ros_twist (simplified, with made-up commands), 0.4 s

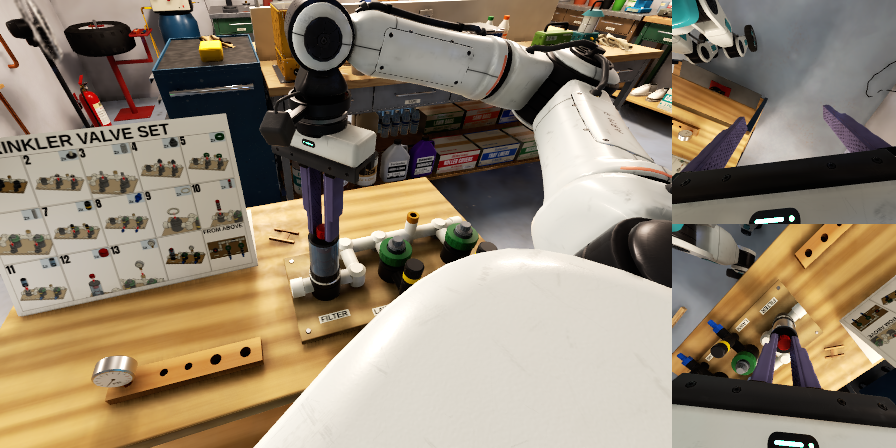R 360 -316 170, 0 1 -100, 100 10 0, 21. L 346 439 339, 0 0 -100, 0 100 0, 128. Base. Head -50 42. Camera 124 -65 487, 48 -57 -67, -77 -64 0

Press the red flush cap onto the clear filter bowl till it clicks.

right_twist: {linear: {x: 0.000, y: 0.000, z: 0.000}, angular: {x: 0.00, y: 0.00, z: 0.00}}
right_gripper: {position: 0.042}
left_twist: {linear: {x: 0.000, y: 0.000, z: 0.000}, angular: {x: 0.00, y: 0.00, z: 0.00}}
left_gripper: {position: 0.128}
cmd_vel: {linear: {x: 0.000, y: 0.000}, angular: {z: 0.000}}
head: {pan: 0.00, tilt: 0.00}
